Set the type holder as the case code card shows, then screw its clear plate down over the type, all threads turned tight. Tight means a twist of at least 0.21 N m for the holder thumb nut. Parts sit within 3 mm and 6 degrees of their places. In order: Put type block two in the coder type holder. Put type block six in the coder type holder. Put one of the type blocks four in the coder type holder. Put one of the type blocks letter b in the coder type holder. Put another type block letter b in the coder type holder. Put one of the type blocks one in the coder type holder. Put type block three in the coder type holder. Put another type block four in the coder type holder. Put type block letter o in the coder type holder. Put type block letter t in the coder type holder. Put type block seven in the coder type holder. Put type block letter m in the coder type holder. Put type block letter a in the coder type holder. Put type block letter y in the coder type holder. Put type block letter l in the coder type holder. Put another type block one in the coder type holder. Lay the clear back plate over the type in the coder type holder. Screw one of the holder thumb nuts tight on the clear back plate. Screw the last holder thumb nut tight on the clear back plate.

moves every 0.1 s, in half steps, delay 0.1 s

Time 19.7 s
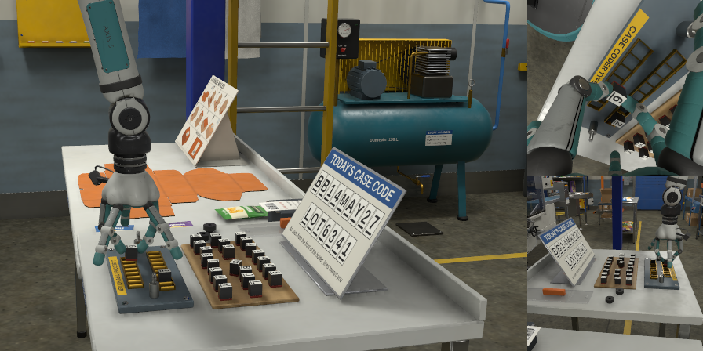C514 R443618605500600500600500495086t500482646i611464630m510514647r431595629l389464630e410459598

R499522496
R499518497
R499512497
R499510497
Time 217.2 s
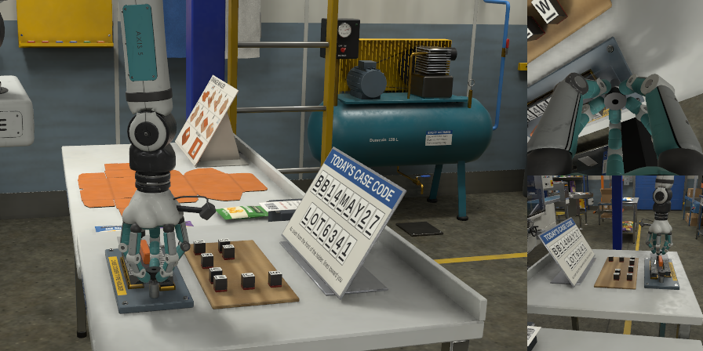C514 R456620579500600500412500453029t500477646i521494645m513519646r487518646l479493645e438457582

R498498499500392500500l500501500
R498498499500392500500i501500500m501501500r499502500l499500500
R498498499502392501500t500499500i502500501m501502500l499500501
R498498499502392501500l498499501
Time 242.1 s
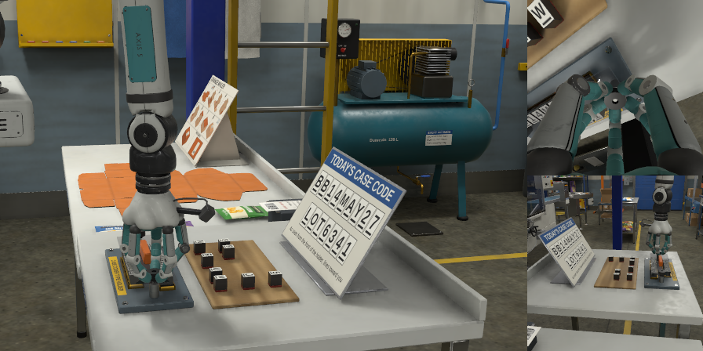C514 R456620579500600500403500475023t500481645i519493645m512515645r488516646l482494645e438457581

Ri485509491m490488492l518502490
Rt500508496i491507495m493493495r508489492l512500494
Rl512501494
Rm494493495
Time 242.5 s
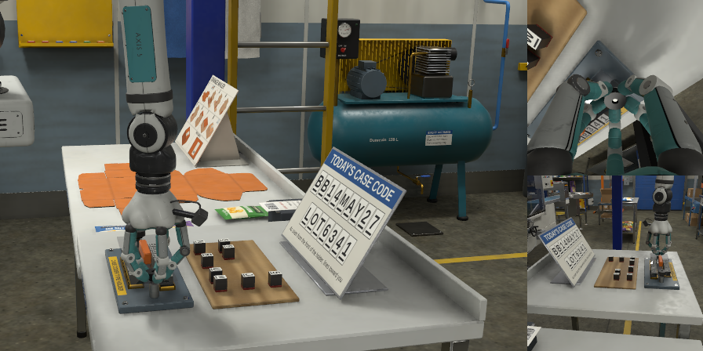C514 R456620579500600500400500491023t500480645i519494645m511516645r488516646l482494646e438457581

hold
R496494499
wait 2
R498494499500498500500t500506497i493505496m496494497r507491495l510502495
R498494499500496500500t500502499i498501499m499498499r502497499l503501499
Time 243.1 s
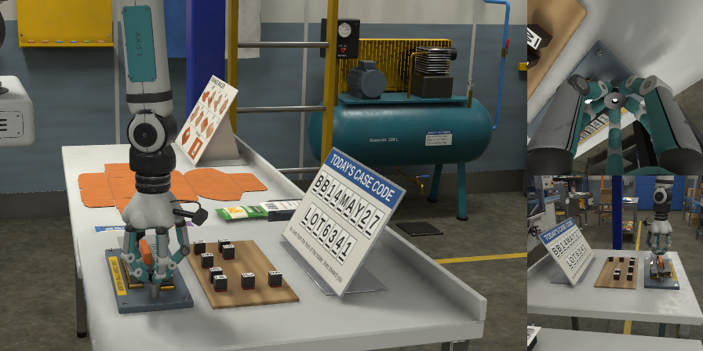C514 R456620579500600500400500491024t500480646i519494645m511516645r488516646l482493646e438457581

R498494499500496500500t500499500i501500500m500501500r500501500l499500500
R496496499500492500500
R498496499500474500500m501501499r500500499l500500499
R498498499500452500500t500499499i501500499r500501499l499500499
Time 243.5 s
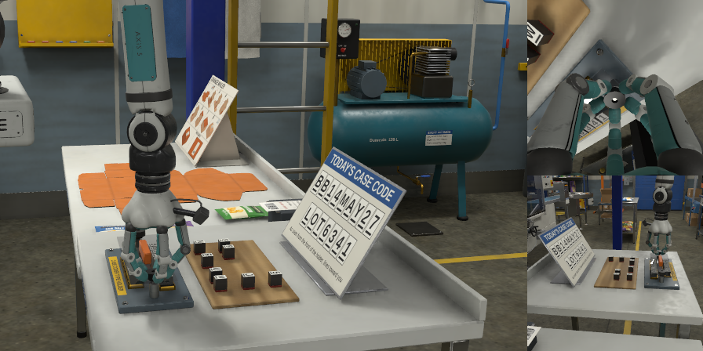C514 R456620579500600500401500484027t500478646i521493646m512517645r487518646l480493646e438457581

R498498499500426500500t500498500i503499500m502502500r498502500l498499500
R498498499500406500500t500498499l497499500
R498498499500396500500i501499500
R498500499500392500500t500499500i501499500l498500500
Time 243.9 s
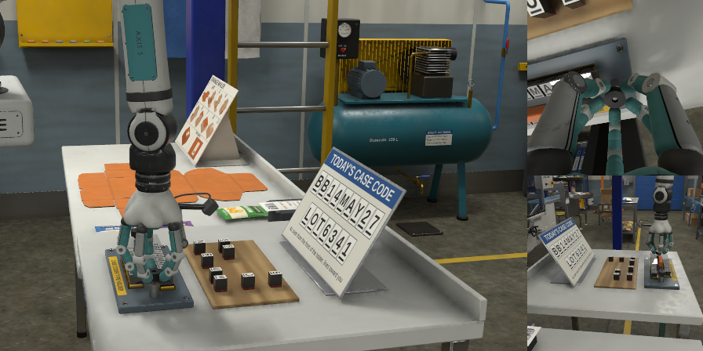C514 R456619579500600500426500432032t500476646i523493646m513519645r485519646l478492646e438457582

R498500499500392500500t500498501m501501501r500501500
R498498499500392500500i502499501m502502501r500502500l498500500
R498498499500392500500
R498498499502390501500r499501501l499500501
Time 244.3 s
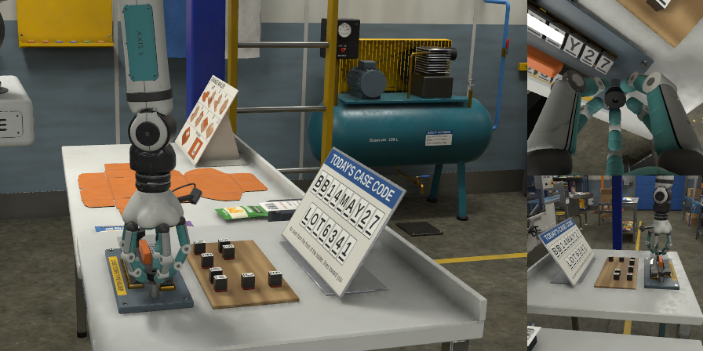C514 R456619579500600500498500400035t500474646i524492646m515520646r485520646l476492646e438457582

R498498499502390501500
R498498499500388500500
R498498499500390500500
R498498499500390500500
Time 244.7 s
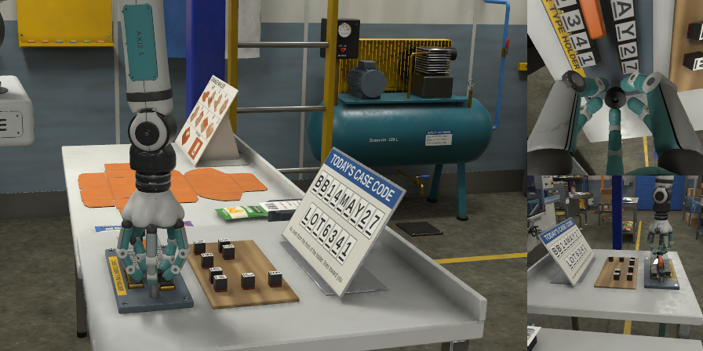C514 R456619579499600500571500430036t500474646i525492646m515521646r484521647l475492647e438457582

R498498499500390500500
R498500499500392500500
R498500499500392500500
R498498499500394500500
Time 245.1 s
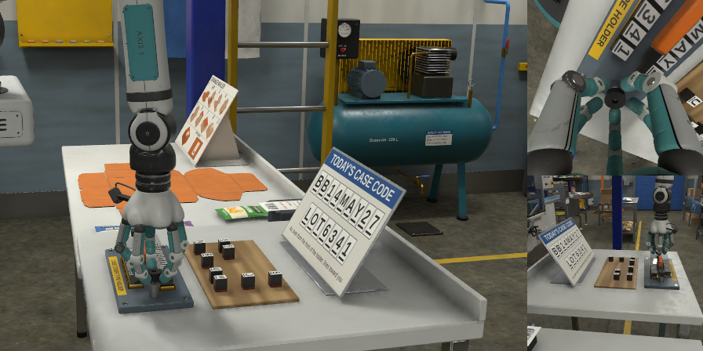C514 R456620579500600500600500503036t500474646i525492646m515521646r484521647l475492647e438457582

R498498499500396500500
R498498499500396500500
R498498499500396500500
R498498499500396500500
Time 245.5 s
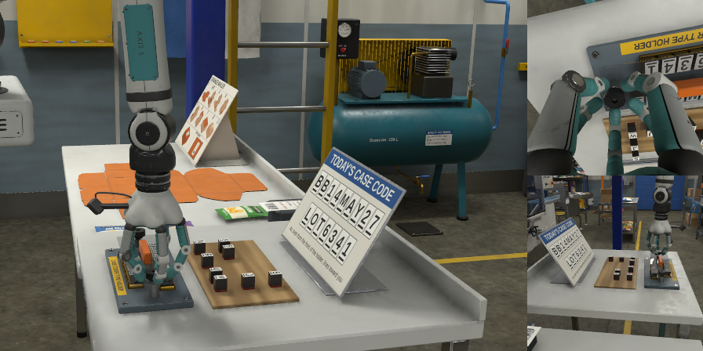C514 R456619579500600499569500573036t500474646i525492646m515521646r484521647l475492647e438457582

R498498499500396500500
R499498497500396500500
R499498497500396500500
R498500499500398500500
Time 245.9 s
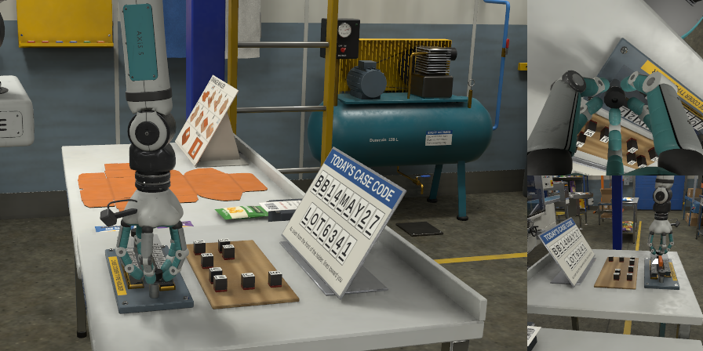C514 R456619579500600500499500600036t500474646i525492646m515521646r484521647l475492647e438456582

R498500499500398500500
R498498499500408500500
R498498499500446500500
hold
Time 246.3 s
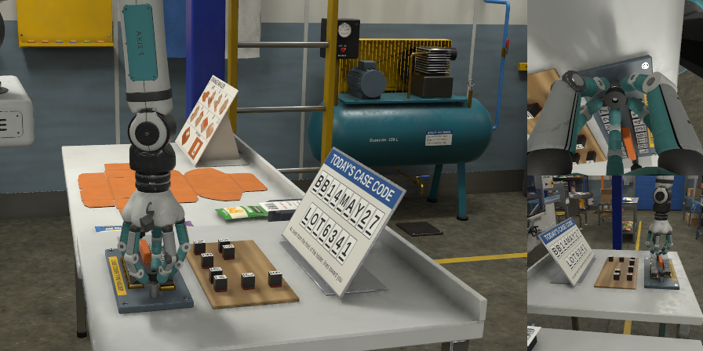C514 R456619579500600500435500576036t500474646i525492646m515521646r484521647l475492647e438457582

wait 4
R498500499
hold
hold
Rr501499500l501500500
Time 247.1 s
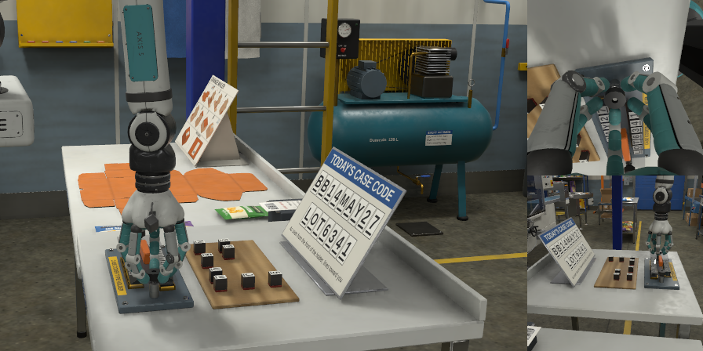C514 R456620579500600500434500575036t500474646i525492646m515521646r484521647l475492647e438457582

Rt500503501i497501501m499498501r503496500l504501500
R496500499500502500500t500504500i496502500m498497500r504495499l505502499
R496500499500504500500t500505500i495502500m497496500r504495500l506502500
R498498499501508498500t500505500i495502500m497496500
R498498499501526498500t500501499i497501499m499498499r502498499l503501499
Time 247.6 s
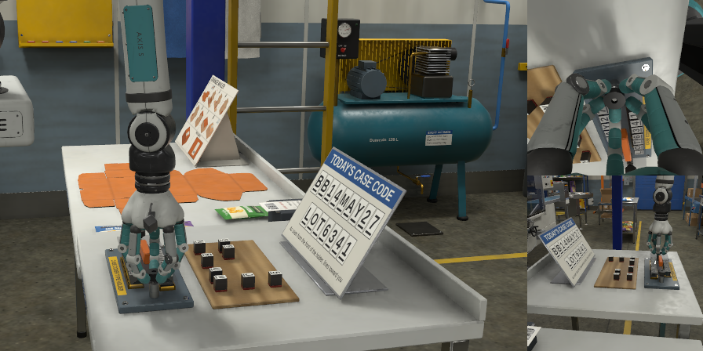C514 R456620579500600500435500576028t500478647i521493647m513518646r488517647l479493647e438457582

R498498499500550500500t500505497i492502495m496495496r505493495l508502495
R498500499502574501500t500508495i487504492m493491494r507489492l513503492
R498498499500592500500t500509495i487505492m493491494r507488492l514503492
R497496497500602500500t500509495i486505492m493491494l514503492
